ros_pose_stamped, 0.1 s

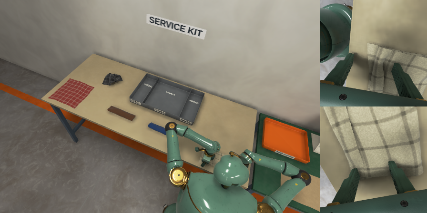R 413 -130 15, -2 0 -100, 100 -8 -2, 54. L 376 97 24, -4 1 -100, 100 -7 -5, 70. Base. Camera -253 277 1287, 59 18 -78, 37 -93 7
right_pose: {position: {x: 0.4134, y: -0.1296, z: 0.0152}, orientation: {x: -0.734, y: -0.679, z: 0.010, w: 0.006}}
right_gripper: {position: 0.0537}
left_pose: {position: {x: 0.3764, y: 0.0972, z: 0.0236}, orientation: {x: -0.730, y: -0.683, z: 0.014, w: 0.018}}
left_gripper: {position: 0.0699}
base: {forward: 0.0000, left: 0.0000, turn_left: 0.000}

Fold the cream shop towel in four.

right_pose: {position: {x: 0.4131, y: -0.1300, z: 0.0126}, orientation: {x: -0.734, y: -0.679, z: 0.013, w: 0.009}}
right_gripper: {position: 0.0540}
left_pose: {position: {x: 0.3769, y: 0.0942, z: 0.0232}, orientation: {x: -0.729, y: -0.684, z: 0.014, w: 0.018}}
base: {forward: 0.0000, left: -0.0001, turn_left: 0.000}
